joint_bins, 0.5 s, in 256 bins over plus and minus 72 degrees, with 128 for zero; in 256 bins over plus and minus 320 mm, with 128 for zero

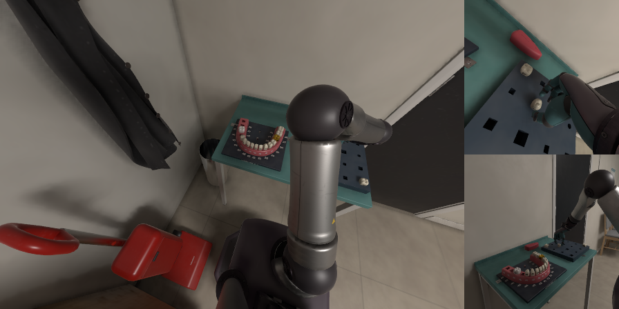R joints -29 39 -63 105 81 44 -76, 569 -107 855, 0 0 -100, 100 1 0, 21, tips 15 22 124, 15 72 125, 7 43 74, -10 40 66, -21 39 60. Torso joints 544. Base. Camera 9 178 1417, 52 19 -83, 34 -94 0

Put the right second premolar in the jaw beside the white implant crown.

129 128 129 128 129 128 127 44 128 130 128 128 126 128 128 128 128 128 128 128 128 128 128 128 128 128 128
